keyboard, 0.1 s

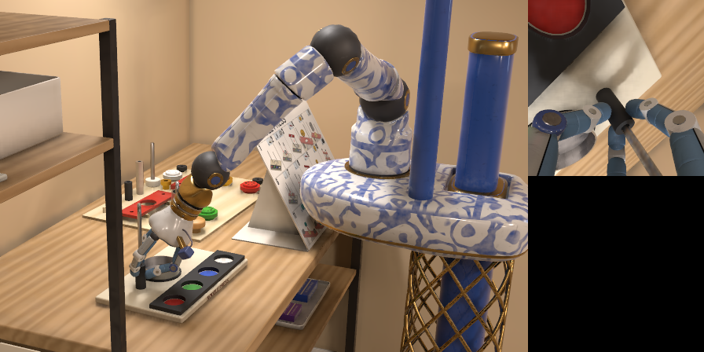R -223 668 1419, -53 84 4, -84 -54 5, 18, tips 0 -14 145, 16 10 148, -15 9 147. Base. Camera 725, 1 31 95, 100 -3 0

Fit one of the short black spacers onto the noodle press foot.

> z4 thumb 0 -1 1 index 2 1 0 middle -1 0 0
